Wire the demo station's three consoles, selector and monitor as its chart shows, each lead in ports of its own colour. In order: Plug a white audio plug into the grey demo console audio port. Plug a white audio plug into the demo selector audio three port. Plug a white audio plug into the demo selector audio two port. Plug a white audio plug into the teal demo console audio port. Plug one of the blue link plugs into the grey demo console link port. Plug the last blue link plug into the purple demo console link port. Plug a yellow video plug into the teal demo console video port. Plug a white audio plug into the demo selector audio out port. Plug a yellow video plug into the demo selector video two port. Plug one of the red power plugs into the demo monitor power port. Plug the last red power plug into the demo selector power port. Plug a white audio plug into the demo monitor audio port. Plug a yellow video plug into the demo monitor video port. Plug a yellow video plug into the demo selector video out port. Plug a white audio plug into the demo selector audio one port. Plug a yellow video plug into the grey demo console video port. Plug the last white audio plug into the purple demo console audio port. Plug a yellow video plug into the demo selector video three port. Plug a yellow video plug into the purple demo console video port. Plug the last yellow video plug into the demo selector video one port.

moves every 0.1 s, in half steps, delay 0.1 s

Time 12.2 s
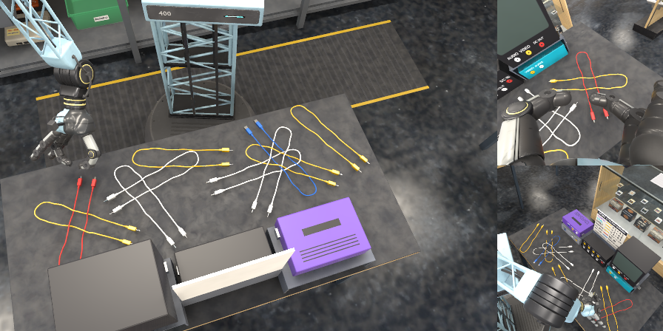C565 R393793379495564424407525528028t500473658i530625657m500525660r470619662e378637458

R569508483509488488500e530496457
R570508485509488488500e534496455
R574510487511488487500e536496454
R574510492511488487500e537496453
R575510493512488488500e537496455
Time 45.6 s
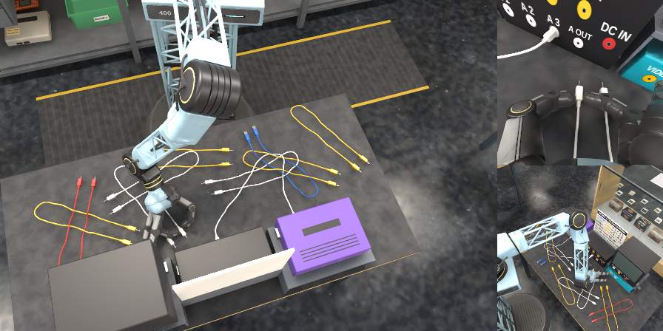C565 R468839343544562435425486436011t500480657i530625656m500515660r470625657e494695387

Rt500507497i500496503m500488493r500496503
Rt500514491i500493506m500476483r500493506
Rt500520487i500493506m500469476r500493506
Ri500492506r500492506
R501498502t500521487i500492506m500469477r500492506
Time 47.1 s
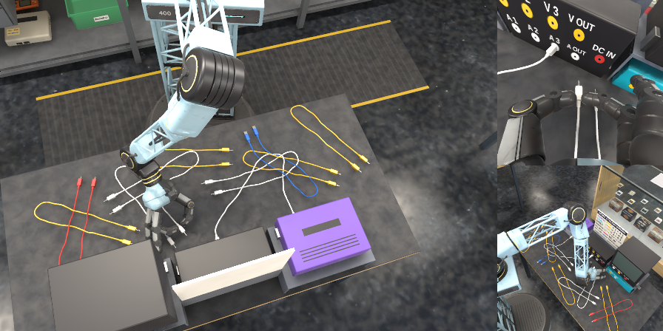C565 R468829342543562435425485436006t500482657i530596676m500512660r470600674e496686388

hold
R509490511i500501500
R521482525500502500500
R545486541500510500500e542480513
R567496551501518502500e559482519
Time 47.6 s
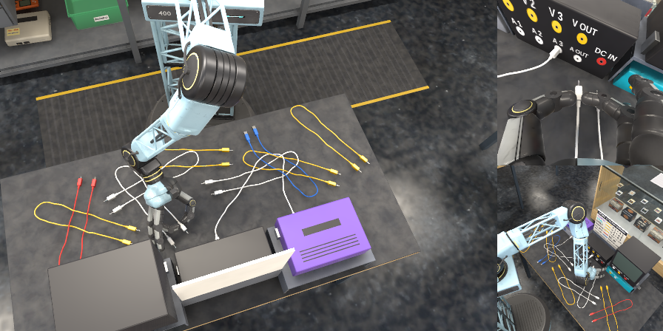C565 R470827344543562434424485436006t500482657i530595676m500512660r470594677e497683389

R591500549501528502500t500511494m500483490e583476528
R609502543501534502500t500514492m500479486e598474538
R616510527499536503500t500516490m500475483e604480543
R614520505499536503500t500518488m500472480e598486545
R590522480501530502500t500520487m500470478e575494537
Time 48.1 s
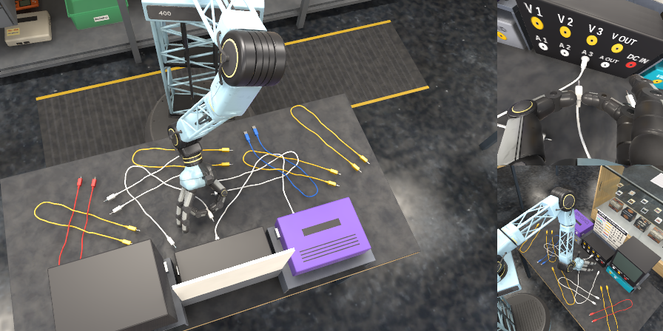C565 R490827354527563427412485454006t500482657i530595676m500512660r470594677e520677397

R561518462501520502500t500521486m500469476e546498524
R533512458501512502500e517500509
R517508462e503504501
R509502476500502500500e496504498
Rt500520487m500469477e496504498
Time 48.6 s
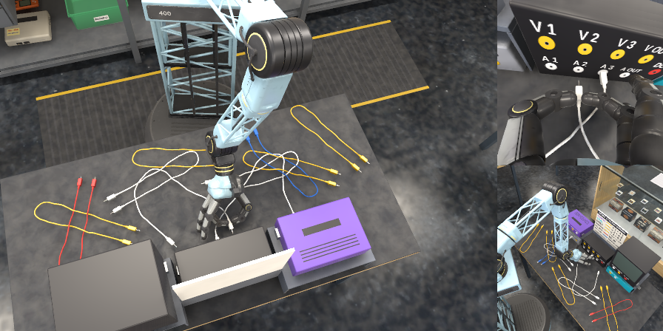C565 R508832346511563423405483473006t500483657i530595677m500512660r470594677e531676403

Rt500517489i500497501m500473481r500497501
Rt500514492i500494502m500478486r500494502
Rt500512493i500505497m500481489r500506497
Ri500520489r500520489
hold
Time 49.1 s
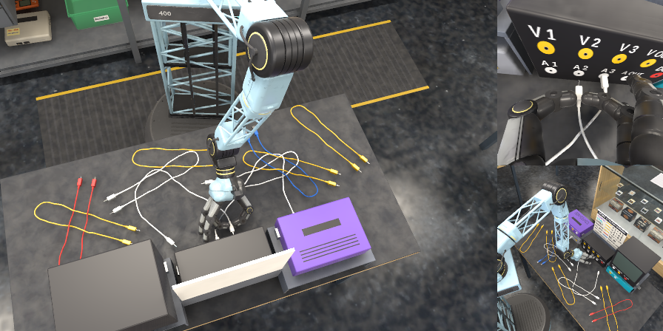C565 R509831344511563423405483473006t500483657i530592677m500512660r470591678e531676403

Ri500520487r500520487
Ri500516488r500517488
Ri500513490r500513490
Rr500509493
Ri500505496
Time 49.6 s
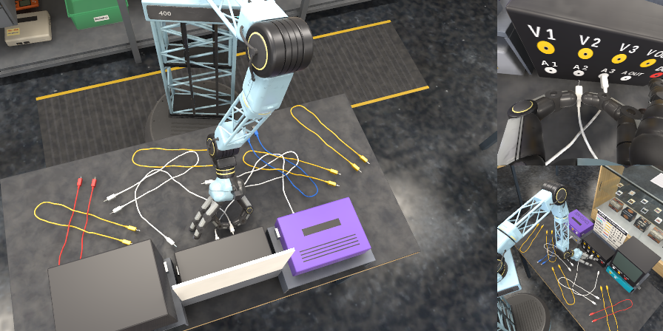C565 R509831344511563423405483473006t500483657i530621659m500512660r470622659e531676403

hold
hold
R503500494
R507500484503502501500
R505500485
R504502491
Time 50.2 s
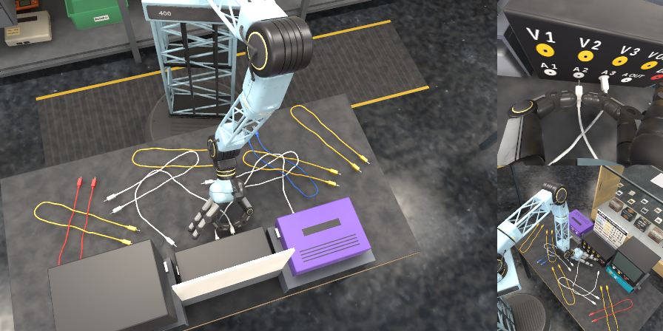C565 R509831343510564424405483473006t500483657i530626655m500512660r470626656e531675403

R503504494
R503504494
R503502494
R502502492
R505502488e502508499
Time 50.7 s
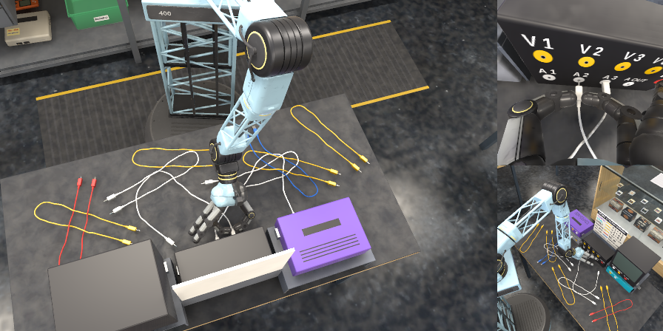C565 R510832340510564424405483474006t500483657i530626655m500512660r470626656e530675403

R505502488
hold
hold
hold
R503498494503502501500
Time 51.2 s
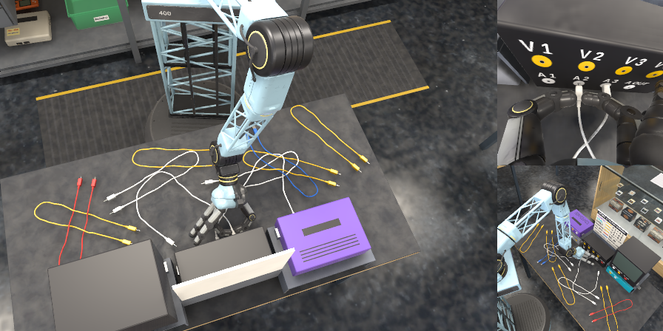C565 R510832339510564424405483474006t500483657i530626655m500512660r470626656e531675403

R502496492505504501500
hold
hold
hold
R502502492
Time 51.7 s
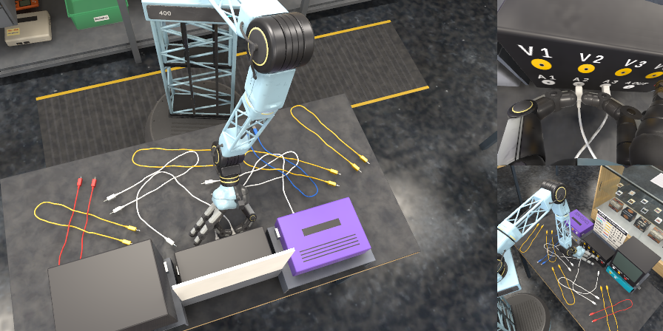C565 R511831338508566426405484475006t500483657i530626655m500512660r470626656e531673403

R503504489
R505506485
R506504483
R505502481
R505502485
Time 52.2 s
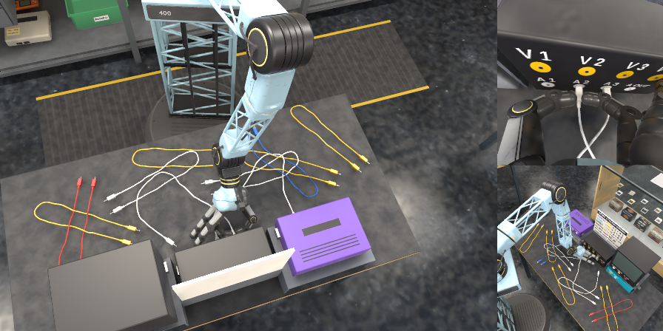C565 R511832337508566426405483475006t500483657i530626655m500512659r470626656e531674403

hold
hold
R502502492
R501500497
R500500500
R499498503
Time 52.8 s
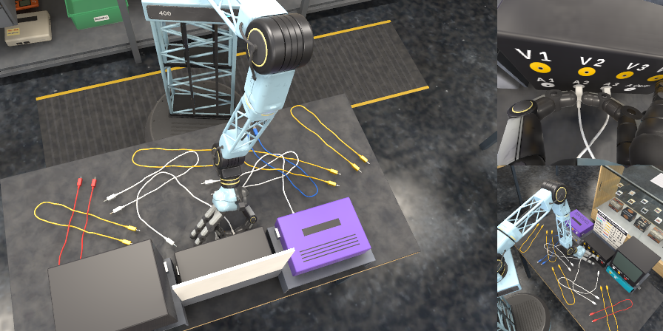C565 R511832337508566426405483475006t500483657i530626655m500512659r470626656e531673403

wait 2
Rt500509495m500485492
Rt500503499m500495498
Rt500499500m500499500
R499500503m500501500
Rt500499500
R500498504m500501499
R498488513t500497499m500502499
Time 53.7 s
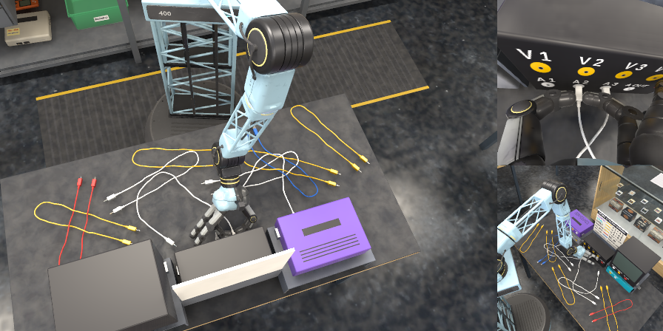C565 R511831337508566426405483475010t500481658i530626655m500514660r470626656e531673403

R494476525500498500500t500493500m500508500
R473468532500496500500t500491500i500499501m500511500r500499501e482478497
R445470530499492498500t500494500m500509500e464482486
R413484514496486498500e430502464
R386498499496482498500e397520447
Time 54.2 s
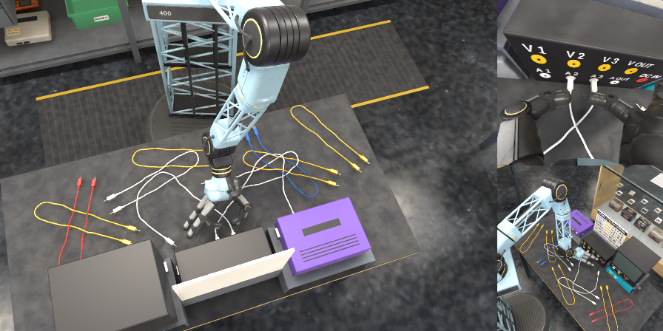C565 R503825343512566426406484471027t500473657i530625656m500524660r470625656e528668403

R370506492498478497500e381532442
R369506491497476495500t500500501e377536449
R369508493495476496500e379542455
R371508494496478498500e384542464
R384510491498482497500e396540473
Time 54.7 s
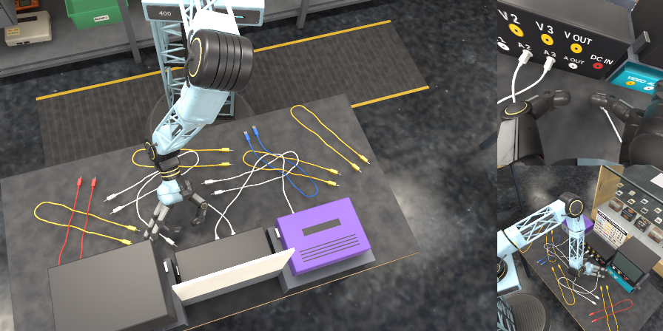C565 R470826341527563428413484453029t500473658i530625656m500525660r470625657e500674391

R404514491498488497500e414542480
R444526487499492498500e444544487
R478534485e472544491
R497526490e493532495
Re501516497
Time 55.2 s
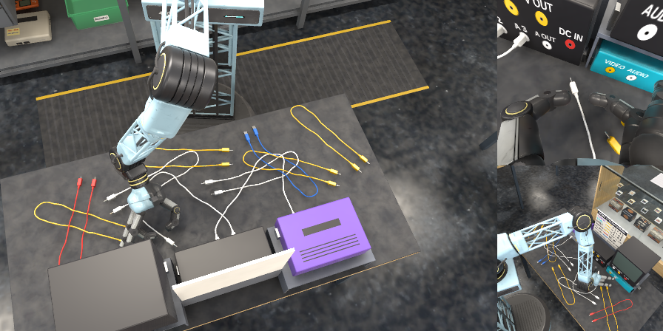C565 R453832338535563430417485446029t500473658i530625656m500525660r470625657e481684387

hold
hold
hold
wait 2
R501502502
hold
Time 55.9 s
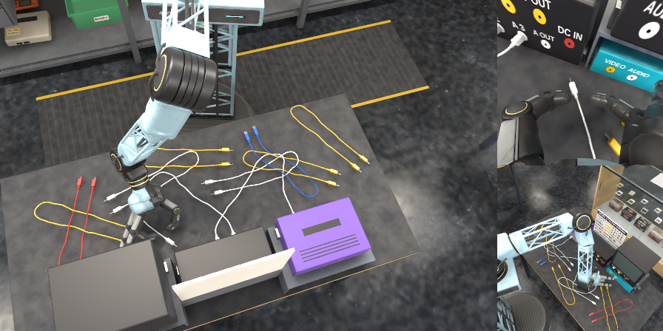C565 R454832338534563430417485446029t500473658i530625656m500525660r470625657e481685386

hold
hold
R520516486500488500500t500504500m500497500
R537530472499480498500t500505500m500495500
R529532478500486500500t500505500
R509522495500494500500t500504500m500495500e503528498
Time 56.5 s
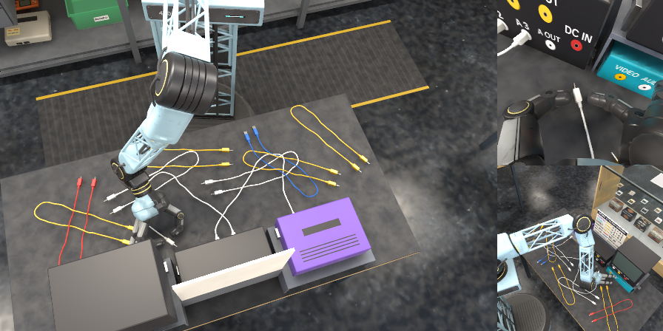C565 R459836334541562433422485439023t500476658i530625656m500522660r470625657e482688386

R499516503t500503500m500495500e503528498
R499514503t500503500e499522498
Rt500503500m500495501
Rt500503500m500495500
R498506501t500504500m500495500
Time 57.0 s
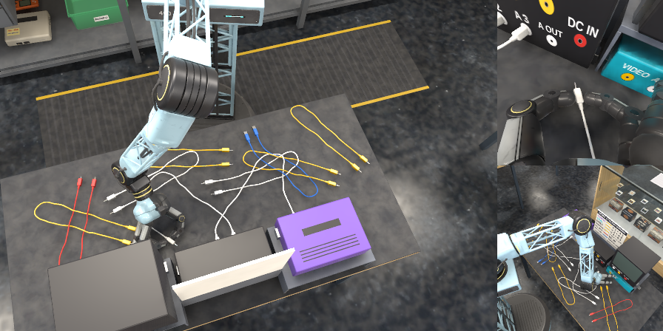C565 R459839334542562434423486438012t500480658i530625656m500516660r470625657e482692386

Rt500502498i500499501m500494497r500499501
Rt500510494i500494505m500482489r500496503
Rt500518488i500493506m500472479r500492507
Rt500520487i500493506m500470478r500492507
R499504503t500522486i500492506m500470479
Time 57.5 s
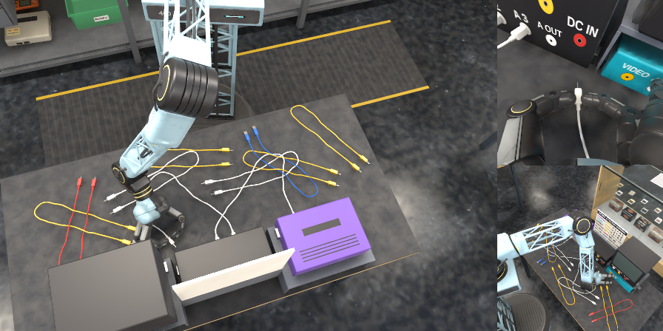C565 R459839334541562434423485438007t500481657i530620661m500511658r470623658e482692386

R499496503i500492506r500491507
R501488502i500492506r500490508
R501476502i500492505r500491507
R501466502t500520487i500492505m500471480r500492506
R498462501i500492505m500471479r500494504
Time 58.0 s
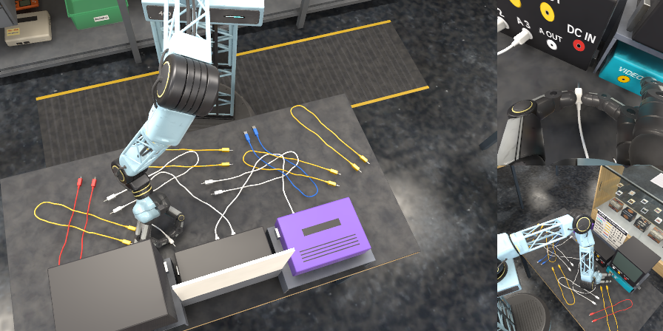C565 R459835334541562434423485438006t500482658i530609669m500512659r470613667e482689386

R500464500t500521486i500492505m500469478e509474504
R500476500t500520487i500492504m500471480
Rt500517489i500493503m500475484r500495503
Rt500514491i500493503m500480488r500492505
Rt500511493i500493503m500485492r500493504
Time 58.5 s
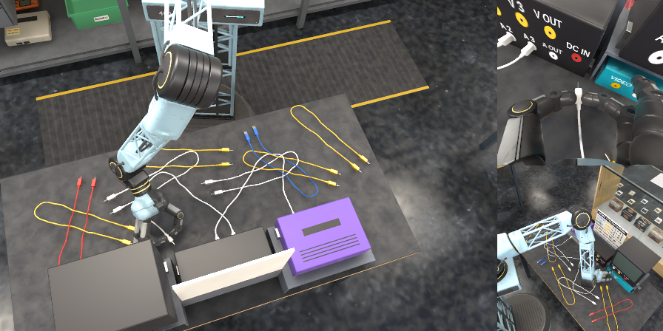C565 R459829334541563434423485438006t500482658i530597675m500512659r470606672e484683387

R499500503t500510494m500486493r500497501
Ri500498501r500501499
R489492502i500501499r500500499
R477484497498502501500r500498501
R458484495498510501500
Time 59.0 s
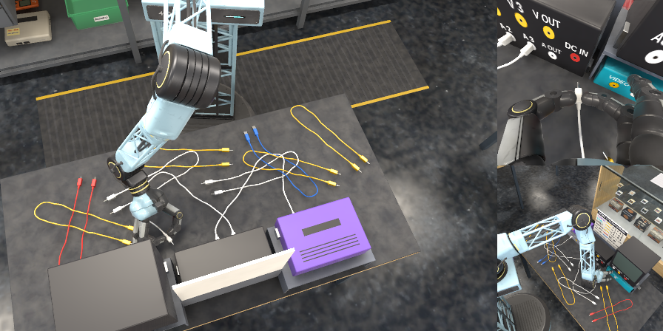C565 R458828333541562434423485438006t500482658i530592677m500512659r470600674e483683387

R439494491500518500500i500502499r500496502e473504497
R419502487501530502500e470510497
R405508484501540502500e473506497
R411518482501542502500t500511493m500484491e475518496
R430528479499536503500t500514491m500481489r500499500e484528496
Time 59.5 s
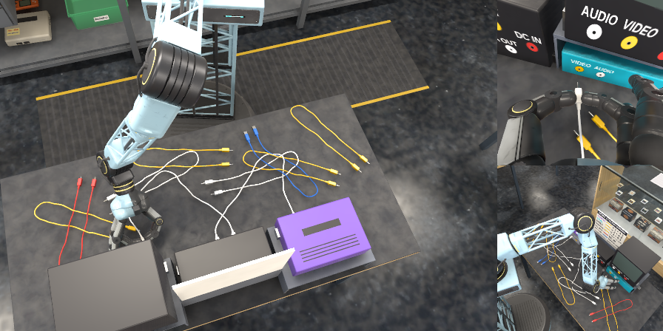C565 R437827330523563426410485459006t500482658i530594676m500512659r470596676e476681387

R462526467499528503500t500516490m500478486e498526497
R492518458499520503500t500518488m500475483r500499500e515520498
R507510461t500520487m500472481r500499500e518512499
R511506471501504502500t500521485m500469478e513510499
R507504484
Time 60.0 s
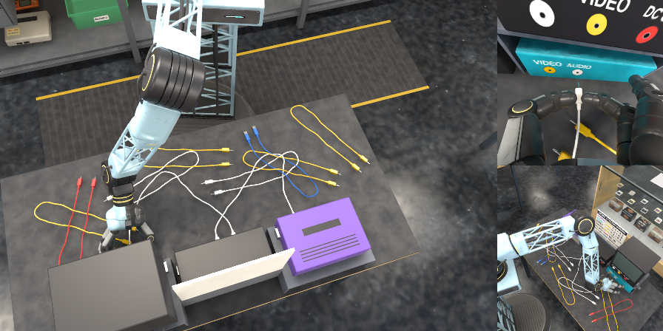C565 R431832320509563423404484476006t500482658i530594676m500512659r470595676e475685386

R504502495500502500500t500518487i500498501m500473482r500498501
Rt500515490i500494503m500478487r500494503
Rt500512492i500493503m500483491r500492503
R499500503t500511493i500508496m500485492r500510496
Ri500521489r500521489
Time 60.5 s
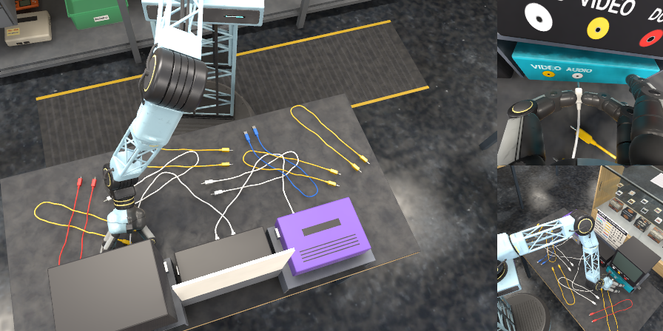C565 R431833318508563423404484477006t500482658i530589679m500512659r470589679e476685386

Rr500521489
Ri500520487r500520487
Ri500517487r500518486
Ri500514489r500515488
hold
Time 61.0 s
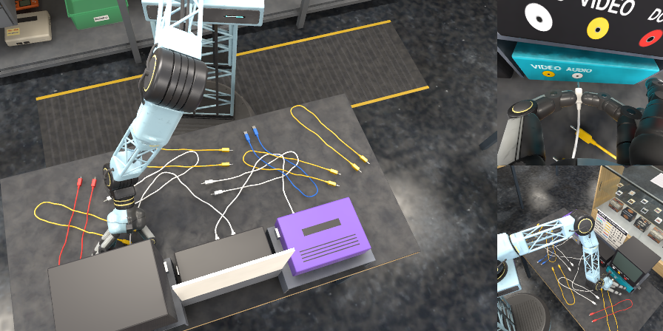C565 R431833318508563423404484477006t500482658i530619661m500512659r470620661e476685386

Ri500504497
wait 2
R504500495
R507498489
R507498489
R503502494
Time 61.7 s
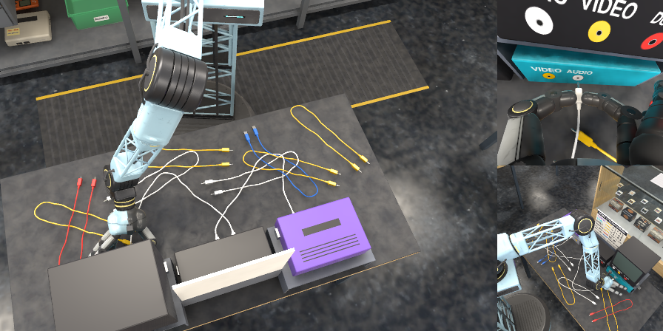C565 R432833317508563423404484477006t500482658i530625656m500512659r470626656e476685386

R501504495
R501504495
R502502492
R504500491
R504500491
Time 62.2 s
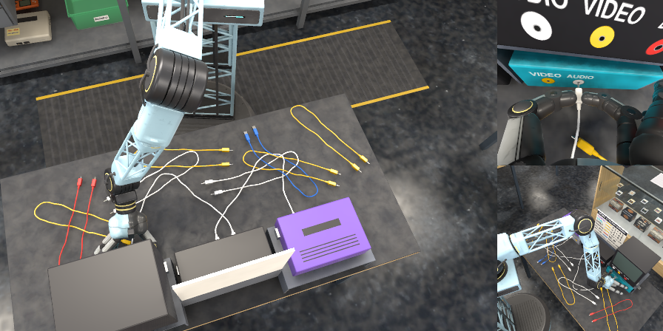C565 R433833315508563423404484477006t500482658i530625656m500512659r470626656e476686386

R504500491
R504502491
hold
hold
hold
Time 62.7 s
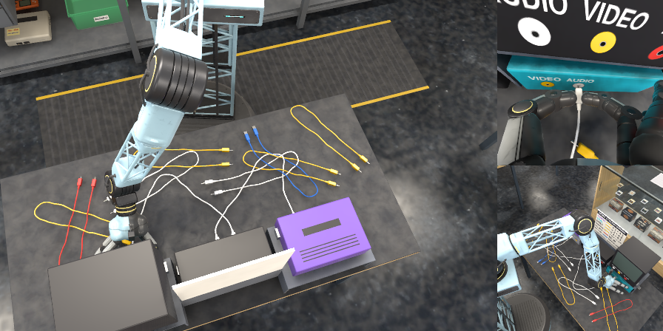C565 R433833313508563423404484477006t500482657i530625656m500512659r470626656e476686386

hold
R503502494
R504502491
R505502488
R506504483
R506502483e506514499
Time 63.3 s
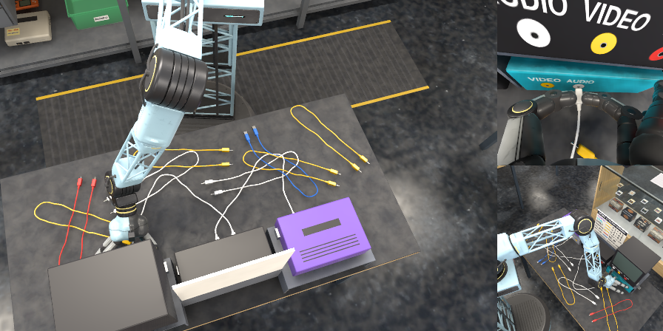C565 R433833313508563423404484477006t500482657i530625656m500512659r470626656e476686386

R506500483
R505502485
R504502491
R502502496
R500500500
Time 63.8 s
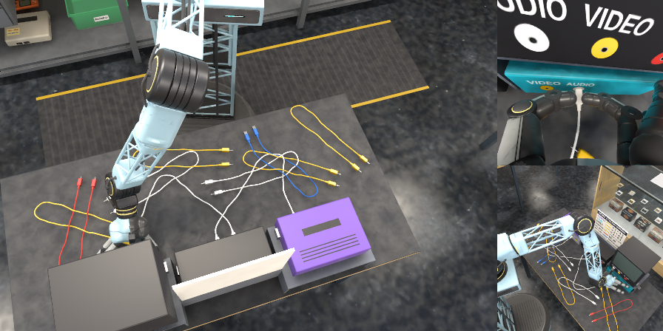C565 R434833312508563423404484477007t500482657i530625656m500512658r470626656e477686386

R500500504
R499500505
R500500504
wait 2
Rt500506497i500501500m500492497
R500500504499502498500t500500499m500499500
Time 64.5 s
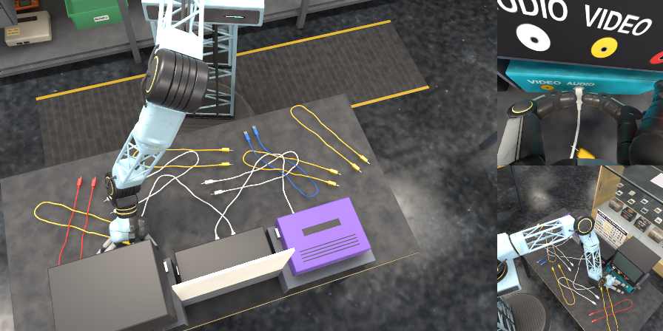C565 R434833312508563423404484477006t500482657i530625656m500512659r470626656e477686386

R500500504500500500500t500499500m500501500
Ri500499501
R499500503500500500500t500499499m500500499
R499498505m500500499
R498488517500502500500t500495499m500504499
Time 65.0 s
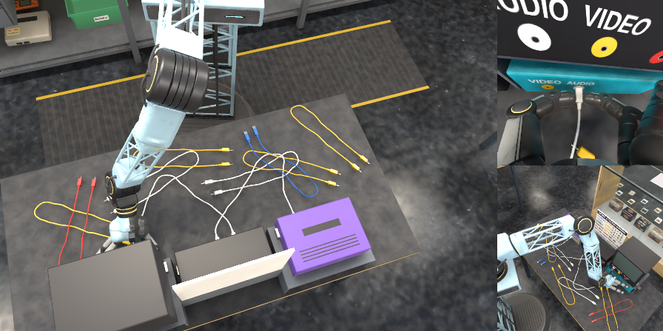C565 R434833312508563423404484477010t500481657i530625656m500514660r470626656e477686386

R502474531498504501500t500491500m500510500r500499501
R519462552498516501500t500493501m500510501e542466508
R536458565500528500500e574454515
R554464573500538500500e595456521
R561470573500544500500m500501500e611460528
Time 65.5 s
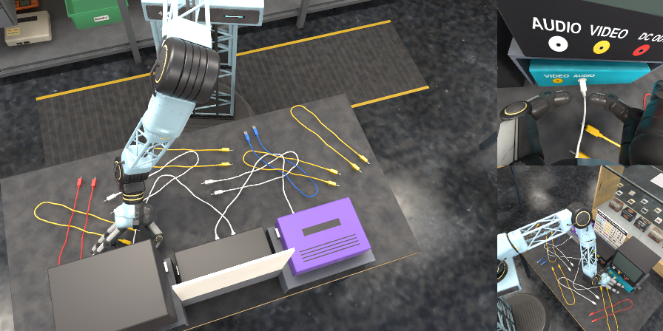C565 R437826322499563422402484488027t500474657i530625657m500524660r470625656e485677388

R565474571501546502500e621468536
R561482564501546502500e621478541
R558488559501546502500e619488544
R555490554500544500500e616494548
R550492550500542500500e611500551
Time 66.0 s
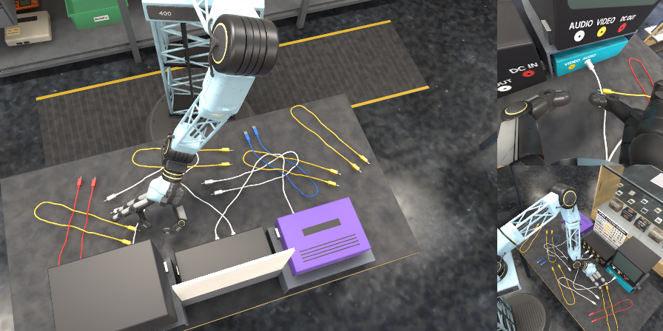C565 R452819339469563429405484527029t500473658i530625657m500525660r470625657e515667397

R544496544501540502500e605506552
R542498540501538502500e598512554
R541498539501536502500e595518556
R536498534501532502500e587524554
R531500528501528502500
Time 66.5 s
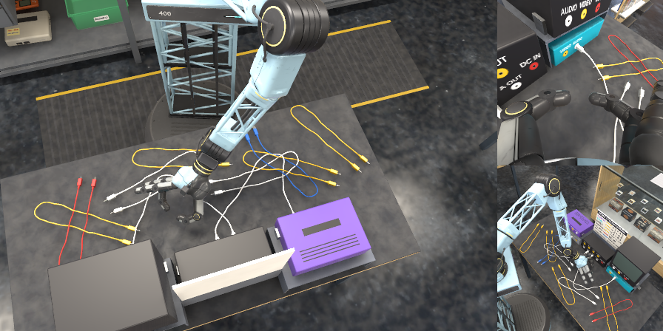C565 R463817351447563444420484558029t500473658i530625657m500525660r470625657e540666411

R529500525501526502500
R527500526498526501500e537512527
R529502525498524501500e497496499
R530502527500528500500e466480478
R536500534502536499500e433468456
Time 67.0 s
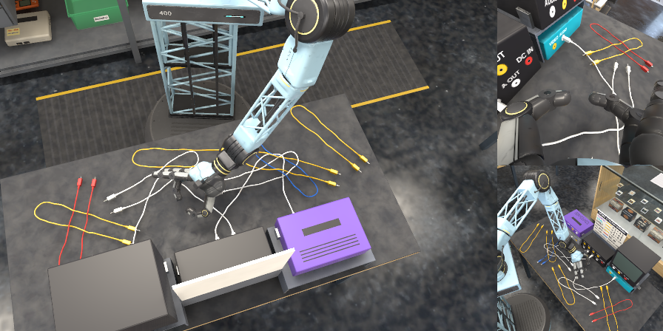C565 R471816358434562457436485576029t500473658i530625657m500525660r470625657e552668420

R542500540500542500500e410470441
R544500544500546500500e410484441
R550502550502554499500
R559500558502562499500
R565502564503568501500
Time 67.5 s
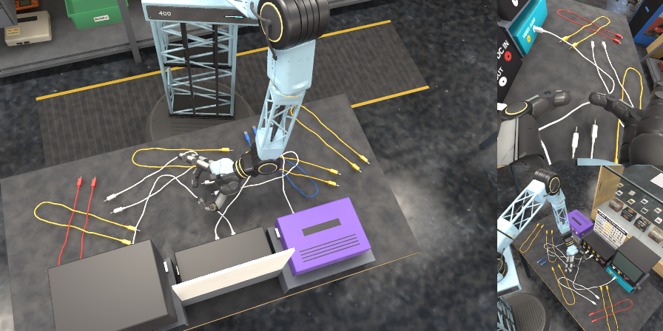C565 R481816369423563485470485594029t500473658i530625657m500525660r470625657e536661410

R567504567503570501500
R568506569502572499500
R570508573500572500500e439542455
R571512574501572502500e434544455
R571516574503572501500e446544462
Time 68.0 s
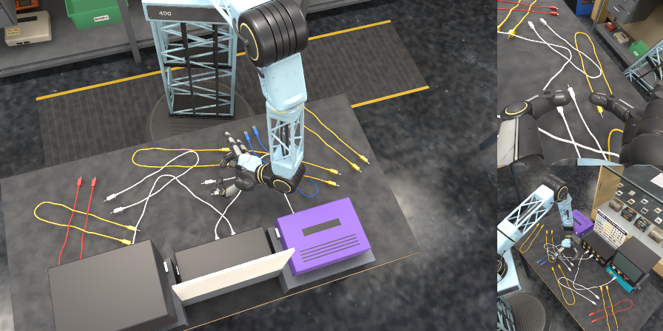C565 R500817389429563533531486594029t500473658i530625657m500525660r470625657e525666402

R572522576502566499500e460542470
R570526577502560499500e453538472
R563530577502554499500e432546463
R557536573502548499500e416554459
R541540562502538499500e418558462
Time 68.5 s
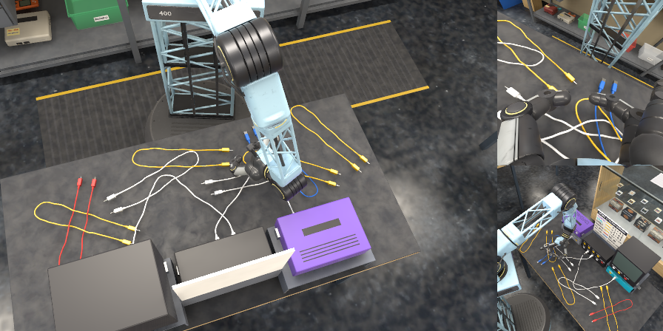C565 R520823410457562566577486563029t500473658i530625657m500525660r470625657e513674395

R521542548501524497500e432558470
R507534528499512498500e454546481
R501518513499506498500
R500504504
hold
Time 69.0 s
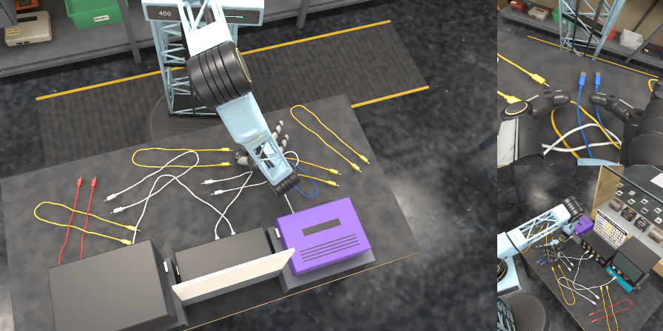C565 R526832420471562573587485547029t500473658i530625657m500525660r470625657e500684389

hold
hold
hold
R498502501
hold
hold
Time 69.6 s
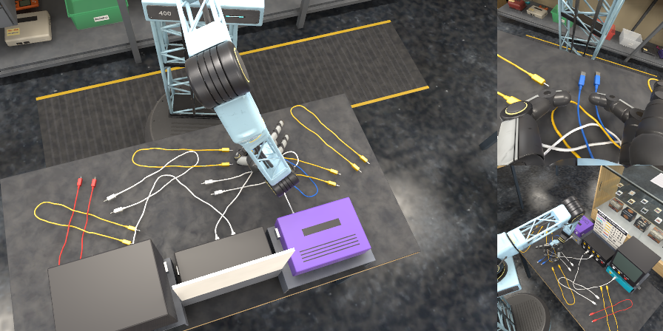C565 R526832420472562573587485547029t500473658i530625657m500525660r470625657e499683389

R497502506500502500500
R492506526500514500500e451520487
R486510543500526500500e405530479
R484518540500522500500e408538482
R491522528e437544488
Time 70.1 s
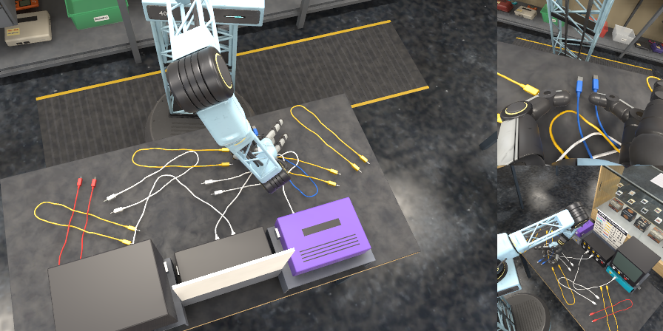C565 R524833426480562576592485536029t500473658i530625657m500525660r470625657e490686387

R502516515500504500500
R501508506
hold
hold
R495500512500502500500t500502500m500498500e480510498
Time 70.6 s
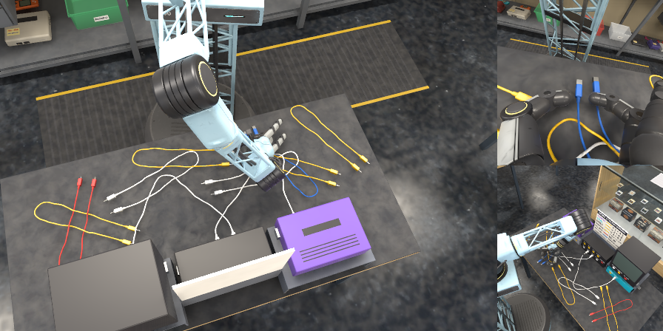C565 R523836428482562576593485534029t500473658i530625657m500525660r470625657e482691386

R493502520500504500500t500506500m500495500e470516497
R494508517500504500500e470524497
R499516510m500495500e477532497
R500518504t500503500m500495500e480532498
R498514501t500503500m500495500e483526498
